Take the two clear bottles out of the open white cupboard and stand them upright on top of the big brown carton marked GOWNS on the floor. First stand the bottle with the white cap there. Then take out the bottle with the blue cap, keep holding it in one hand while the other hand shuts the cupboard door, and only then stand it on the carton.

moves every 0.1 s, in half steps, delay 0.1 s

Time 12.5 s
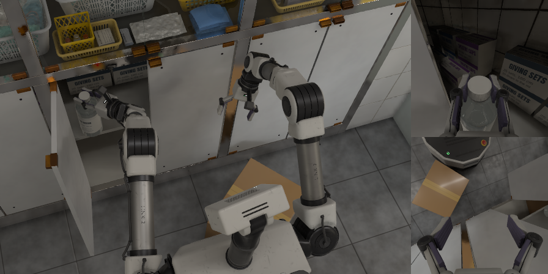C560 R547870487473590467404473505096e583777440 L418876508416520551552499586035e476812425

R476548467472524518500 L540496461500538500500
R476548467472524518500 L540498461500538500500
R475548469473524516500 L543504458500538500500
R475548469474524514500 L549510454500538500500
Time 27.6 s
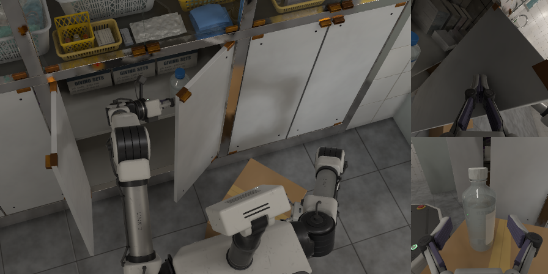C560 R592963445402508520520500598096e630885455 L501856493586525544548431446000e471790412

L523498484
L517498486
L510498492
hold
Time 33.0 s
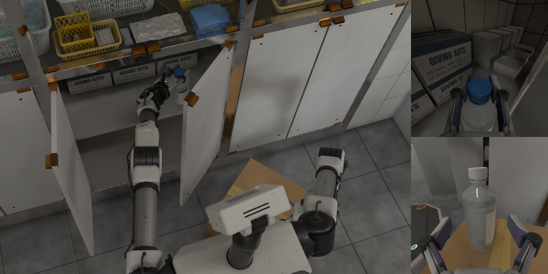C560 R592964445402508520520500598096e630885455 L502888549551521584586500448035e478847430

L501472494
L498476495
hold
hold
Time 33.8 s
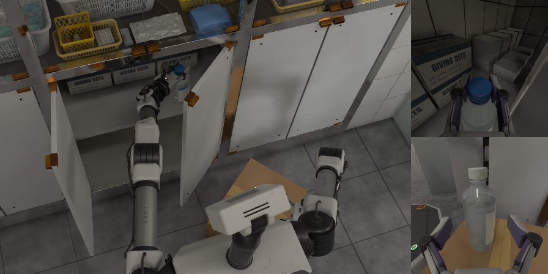C560 R592963445402508520520500598096e630885455 L502884549551520584586500448035e478843430

L499494493
hold
L500492491
hold
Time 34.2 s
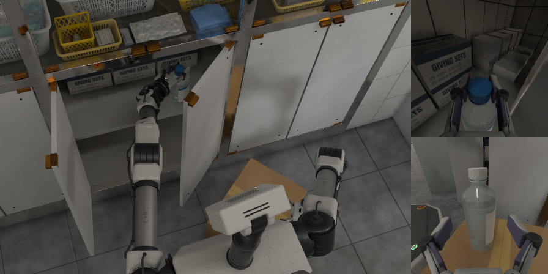C560 R592963445402508520520500598096e630885455 L502884549551520584586500448035e478842430

L499494493
hold
hold
L499494493
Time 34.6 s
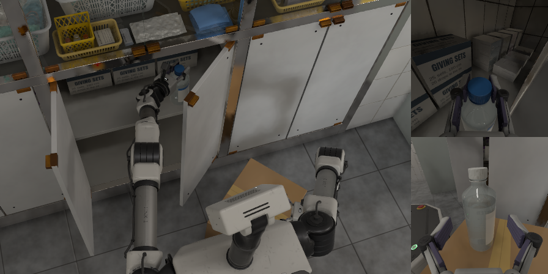C560 R592963445402508520520500598096e630885455 L502884549551520584586500448035e478841430

L493494486500502500500
L487492474500504500500
L477490459498506499500
L474490446498508499500
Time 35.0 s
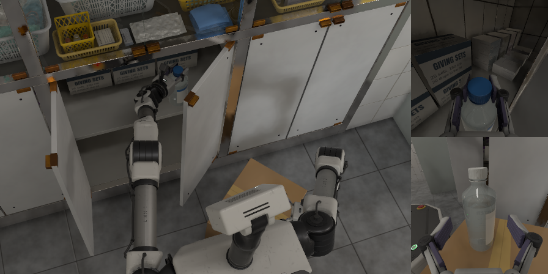C560 R592963445402508520520500598096e630885455 L500884546552520583585500447035e478839430

L470488436499510502500
L471490429500510500500
L469490422500510500500
R500496500 L471494419500508500500
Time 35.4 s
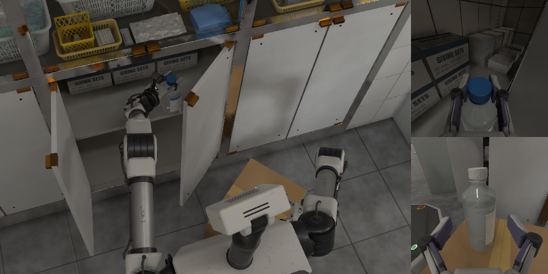C560 R592963445402508520520500598096e630885455 L495882534556521580582500443035e474825428

R501480498 L470498416500506500500
R503460499500498500500 L472502412500506500500
R500436500502496501500 L473508409
R497422503503496503500 L476512408
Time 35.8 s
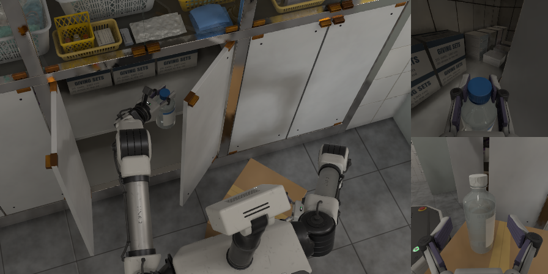C560 R592959445402508519519500598096e633881456 L489883518559521578580500440035e471813425

R482408505503494503500 L477520401
R466400507503492503500 L476524393
R446400508503492503500 L478528384
R429410507503492503500 L481528383498500499500
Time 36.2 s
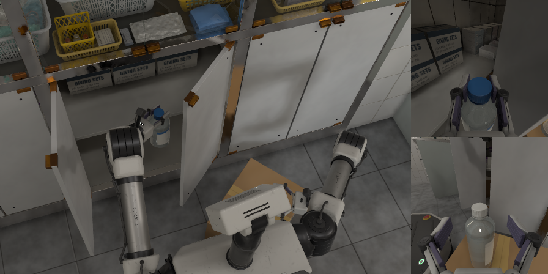C560 R588941446401506516516499599096e642864458 L485887499559521578580500440035e466807421

R414424505502490501500 L487528384
R404436503501488498500 L496528384500500500500
R398446497501486498500 L513528385500502500500
R392454495499486497500 L531528389500504500500
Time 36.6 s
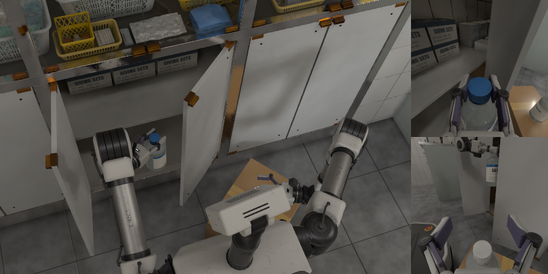C560 R571927447401507509509498600096e638850462 L483893477558521579581500441035e458804418

R390468491499486497500 L549526397500506500500
R388484491499488497500 L563526406501508498500
R388496486498488499500 L567522416499510497500
R386504485498490499500 L563520423499510497500
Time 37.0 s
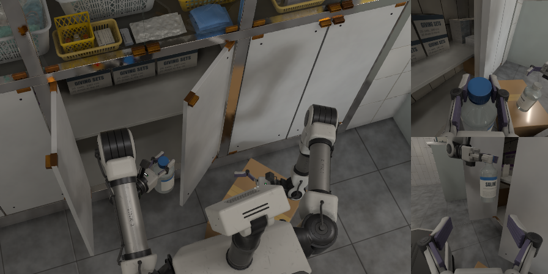C560 R550922446400508500500499600096e614843469 L493898458560521577579500439035e460807420

R384508485498492499500 L554516435500508500500
R385508487498494499500 L547512445500506500500
R389506489500496500500 L537508457500506500500
R395502489500498500500 L528506467
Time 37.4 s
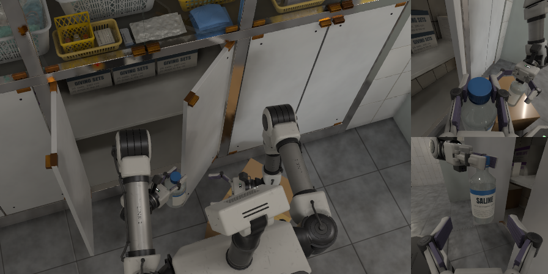C560 R527923443401509494494500600096e580843468 L503901446563521575576500436035e471813424

R404500489 L516502479
R416500492
R430500494 L501496498500502500500
R443500496
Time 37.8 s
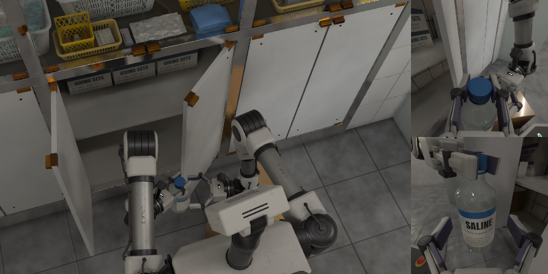C560 R509923442401509493493500600096e557842460 L506902443564521574576500435035e476816426

R458498496
R469498497
R484498497
hold
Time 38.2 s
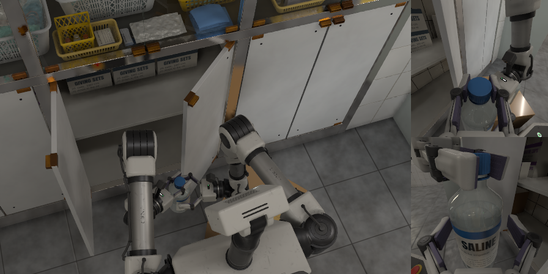C560 R502923441401509493493500600096e547841454 L505902443565521573575500434035e475816426

hold
hold
R501498498500500500472
hold
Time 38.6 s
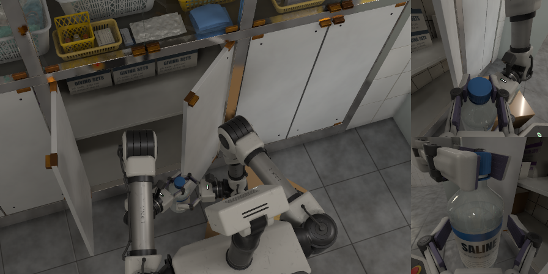C560 R501923441401509494494500600096e546841453 L505902443564521573575500434035e475816426

hold
hold
L502498495499500497500
hold
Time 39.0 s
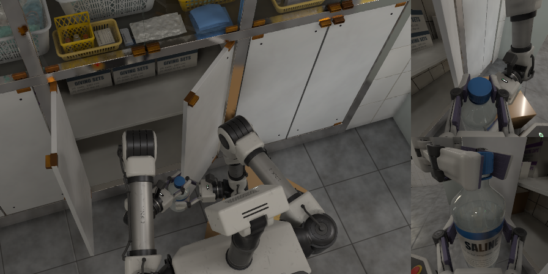C560 R501923441401509494494500600073e546841453 L505902443564521574575501434035e475815426

R497498501502500501493
R497498501502500501504
hold
R499498502500500500500
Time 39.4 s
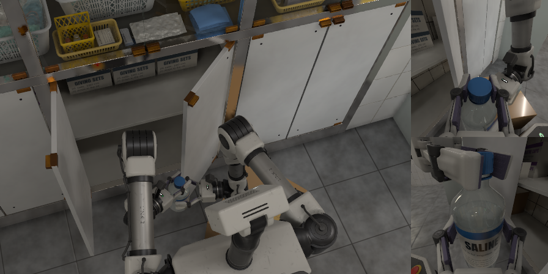C560 R501924441401509494493500600072e546841453 L505902443564521574575501434035e475816426

hold
hold
hold
L503498497498500499531
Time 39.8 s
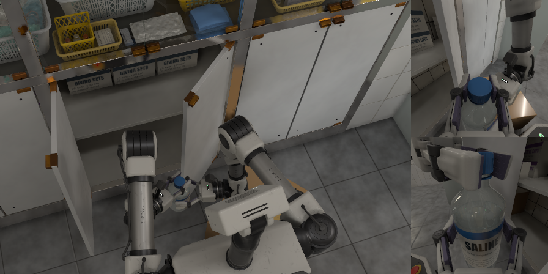C560 R502924441401509493493500600072e546841453 L505902443564521574575501434035e475816426

hold
hold
L502500496
hold
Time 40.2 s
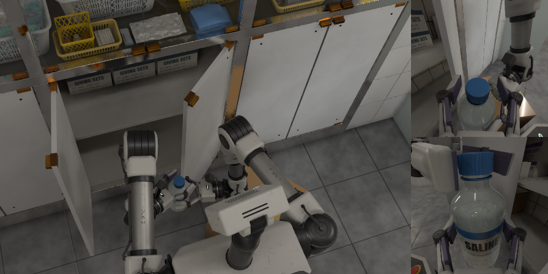C560 R501924441401509493493500600072e546841453 L506902443564521574575500434066e476816426

hold
L499488497
L496470498
L494448504504502500500
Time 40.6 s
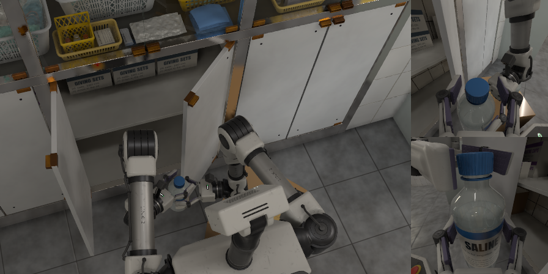C560 R501924441401509493493500600072e546841453 L505901443564521574575500434066e476815426

L495434511509508500500
L493434521516516499500
L489444528522526499500
L484464535525530498460
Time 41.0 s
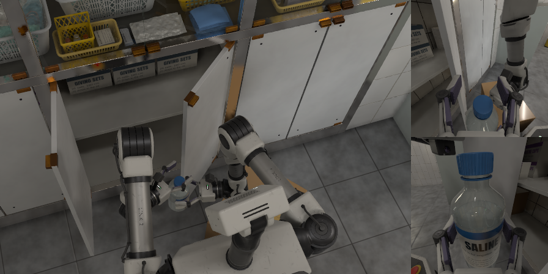C560 R501924441401509493493500600072e546841453 L504889446569516570571505429066e473804421

L481480533526532501460
L482494529525532503460
L485504528525534503460
L496514533523534502476
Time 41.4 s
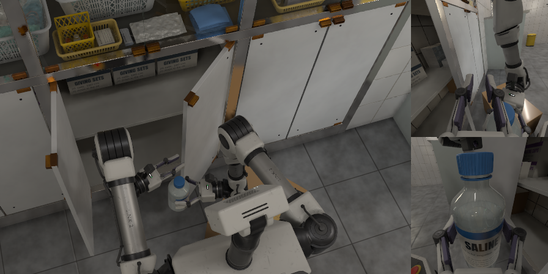C560 R501924441401509494494500600072e546841453 L501886452583505555554518418020e459804418

L513524539523534504500
L538526542520528505500
L565526541514520502500
L577522537508510501500
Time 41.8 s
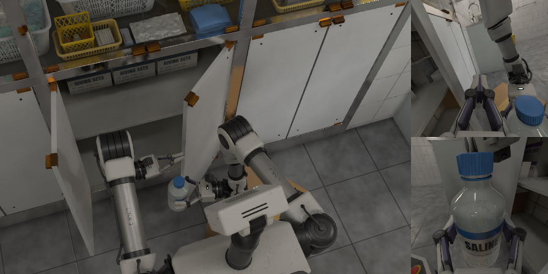C560 R501924441401510494494500600072e546841453 L504891460593500536534532412000e459813422

L578516531
L566510528
L550510530
L524508535
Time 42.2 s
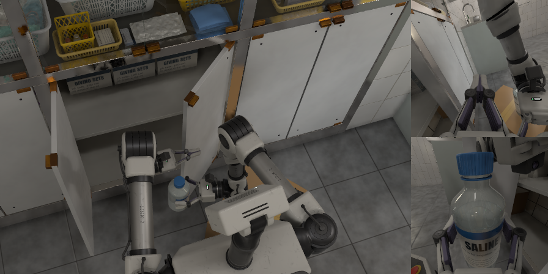C560 R501924441401509493493500600072e546841453 L518894467594500533531534411000e474818426

L491502535
L466498535498494499500
L453496536497490501500
L451496539495484502500
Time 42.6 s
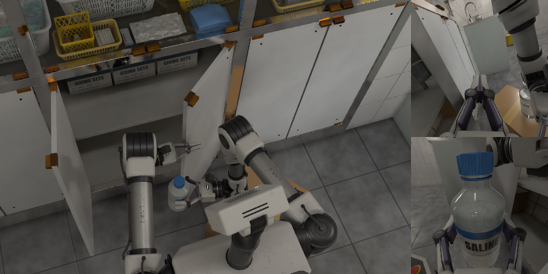C560 R501924441401509494493500600072e546841453 L516895474594500535533533412000e475821427

L450496543493478501500
L451498546489472499500
L452498546489468499500
L454498547487464499500
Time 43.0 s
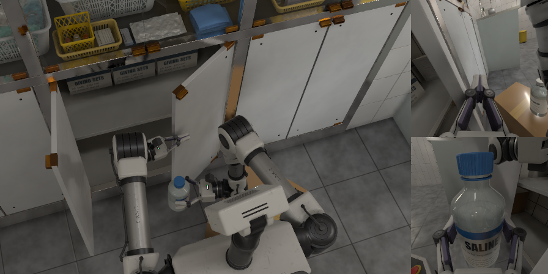C560 R501924441401509494493500600072e546841453 L506895483588503548545529416000e468821426

L456496548487462499500
L458498549487460499500
L460498550487460499500
L465498548486462496500
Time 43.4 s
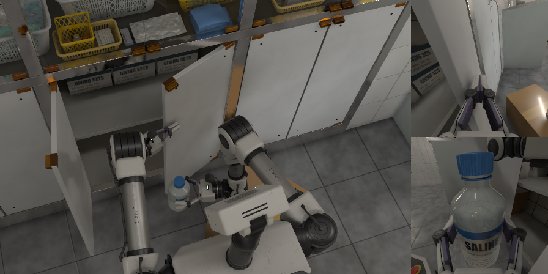C560 R501924441401509493493500600072e546841453 L497895493573506568566522428000e467819426

L473496545486462496500
L480498539489466495500
L485498537491468496500
L487498534493474497500
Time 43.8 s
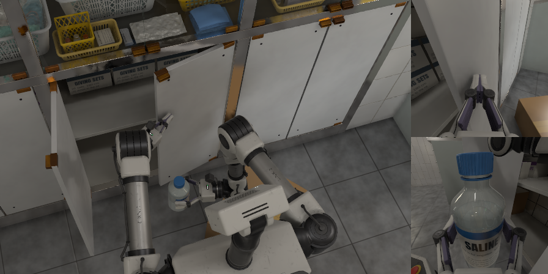C560 R501924441401509493493500600072e546841453 L491895501556511582581514443000e471817426

L489498534493476497500
L491498535495480498500
L492498538496484498500
L492498536496488498500
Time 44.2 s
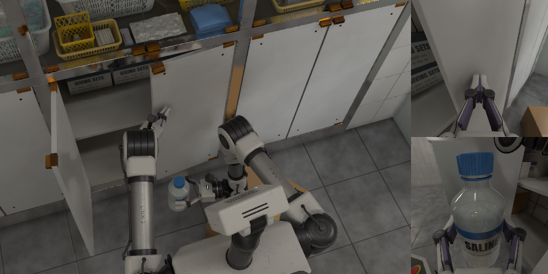C560 R501924441401509494493500600072e546841453 L489895509543513589589510456000e475817426

L493498530
L496498523500496500500
L496498514
L499496508
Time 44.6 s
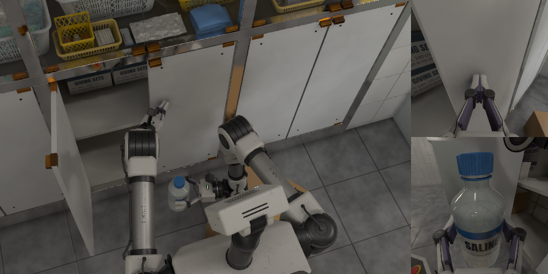C560 R501924441401509493493500600072e546841453 L488895514539514591591509459000e476818427

hold
hold
L503496484
L508496458
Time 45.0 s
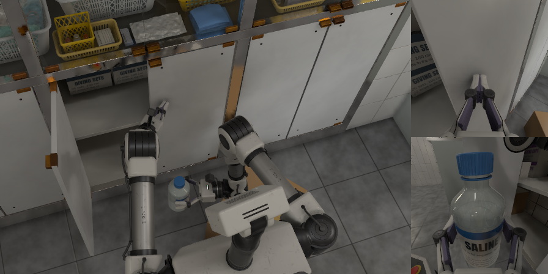C560 R501924441401509493493500600072e546841453 L488895514539514591591509459000e476819427

L506492430497502501500
L497484415496502500500
L480474405496504500500
L470472396494506499500
